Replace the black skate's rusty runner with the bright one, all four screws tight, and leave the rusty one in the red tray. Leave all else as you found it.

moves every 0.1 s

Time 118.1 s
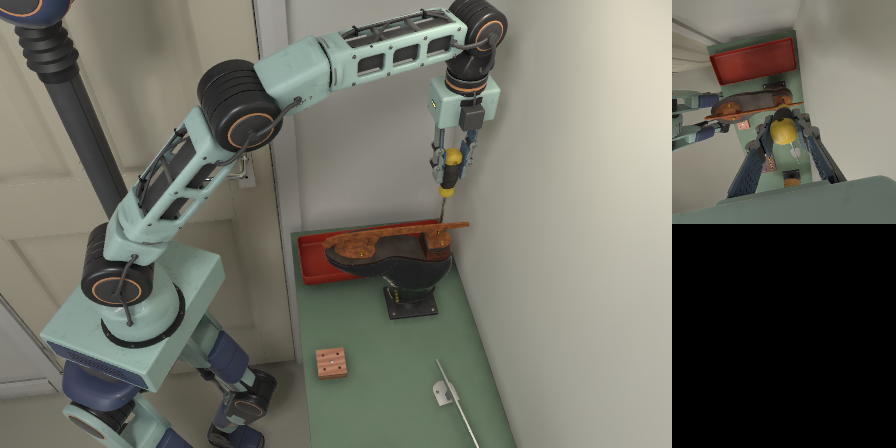C550 R554677433503600501597497523032e471615397

R501502500500498500500
hold
R501501500
R500498500
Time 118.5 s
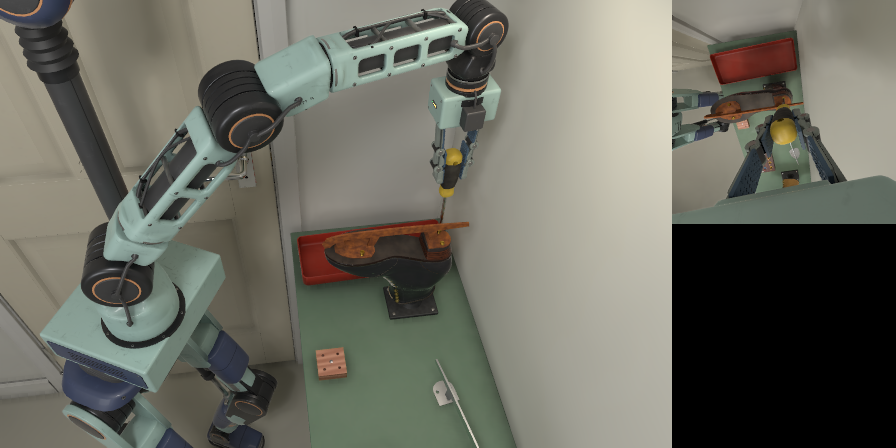C550 R554677433503600501597497524032e471615397

R500494500500501500500
R500491500500507500500
R500492500500516500500
R500491501501527500500
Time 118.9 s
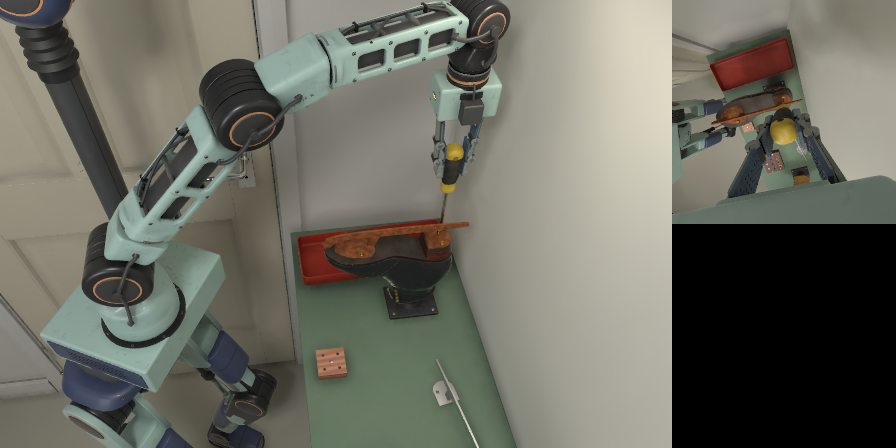C550 R554674433503600501600497506032e471615398

R499487501501536500500
R499485501501539500500
R499485501501541500500
R500486501501542500500
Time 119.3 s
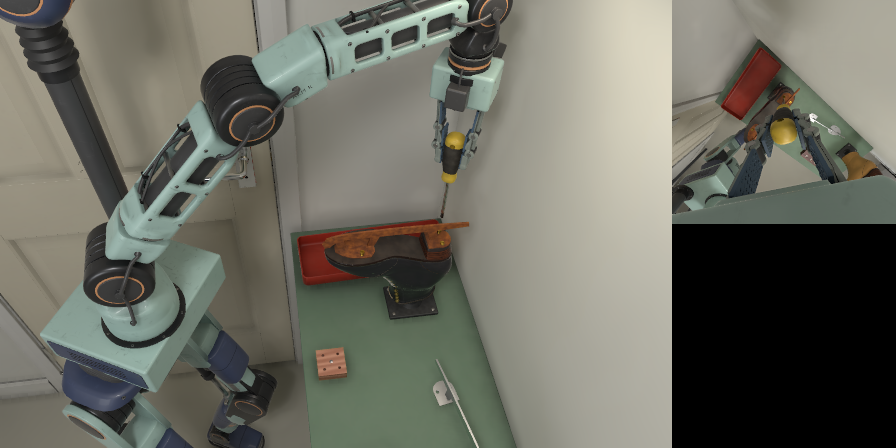C550 R554667434503600500586498448032e471615401

R500486500501542500500
R500488499501542500500
R500491495501542500500
R501495491501542500500
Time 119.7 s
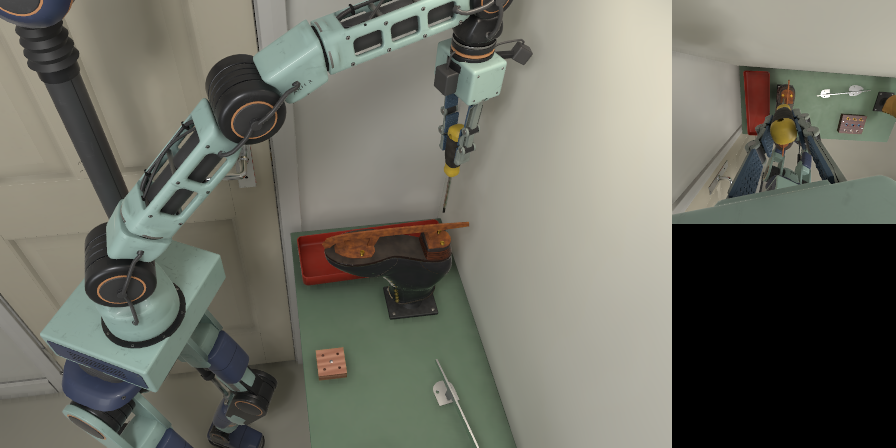C550 R554663432503600500538499407032e472617403

R502498487501542500500
R502500487501542500500
R502502487501541500500
R501505491501541499500
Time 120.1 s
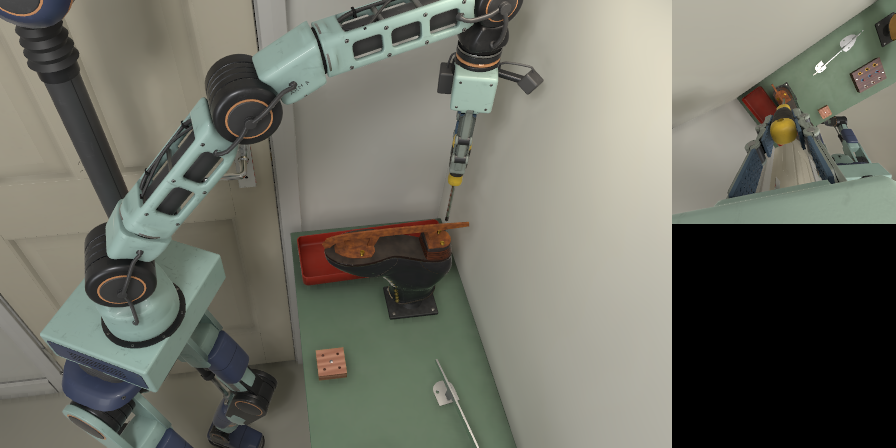C550 R555663427502600500474500403032e471616403

R501508494501542499500
R500511498501541500500
R500514500501542500500
R501514501501542500500
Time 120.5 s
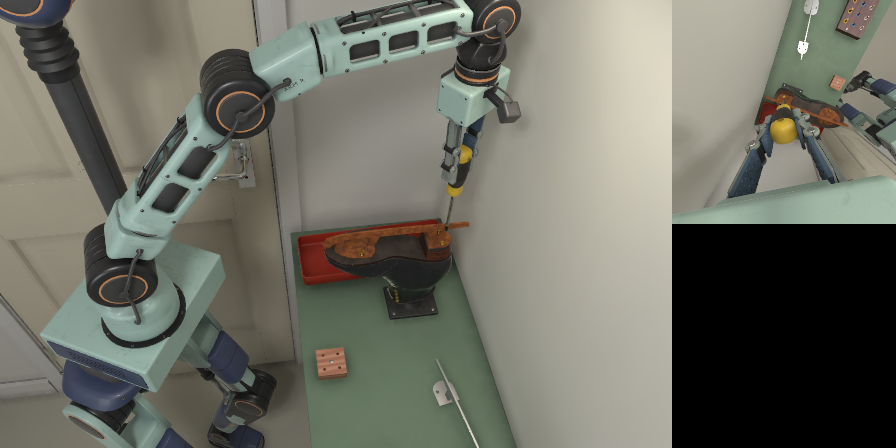C550 R555669426502600499422501438032e469614404

R500513501501541500500
R500514501501540500500
R500513501501537500500
R500511501501527500500
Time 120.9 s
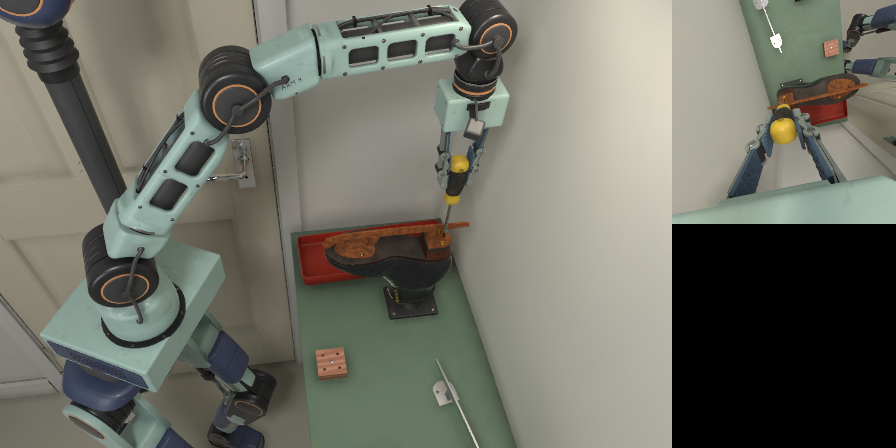C550 R555675426502600500401502490032e468614406

R500509500500516500500
R500504500500508500500
R500501500
hold
hold
